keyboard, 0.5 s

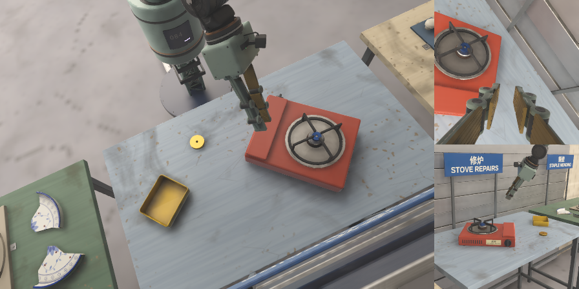R 28 665 353, 31 82 -48, -38 -36 -85, 28. Camera 943, -13 91 39, 99 14 0

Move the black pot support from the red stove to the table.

> d74 f34 w26 i9 e19 l11
